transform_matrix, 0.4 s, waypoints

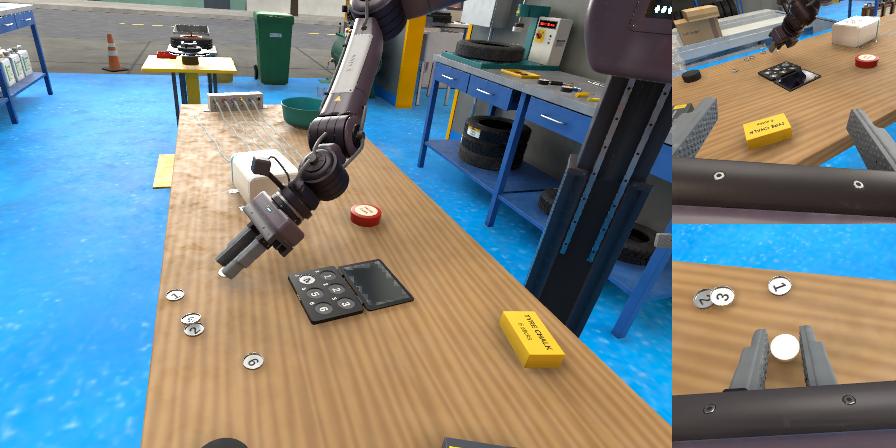R 556 -523 835, 67 -41 -62, -53 -85 0, 26. L 338 67 960, 28 -95 -13, -94 -25 -21, 110. Camera 964 -135 1228, -78 -39 -49, -48 87 7
right matrix: 0.529 -0.527 0.665 0.556 -0.325 -0.850 -0.415 -0.523 0.784 0.003 -0.621 0.835; gripper: 0.026
left matrix: -0.164 -0.945 0.284 0.338 -0.181 -0.254 -0.950 0.067 0.970 -0.208 -0.129 0.960; gripper: 0.110

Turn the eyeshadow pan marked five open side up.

right matrix: 0.172 -0.737 0.654 0.553 -0.746 -0.531 -0.402 -0.519 0.643 -0.419 -0.641 0.838; gripper: 0.023
left matrix: -0.165 -0.945 0.284 0.339 -0.181 -0.254 -0.950 0.067 0.970 -0.208 -0.129 0.960
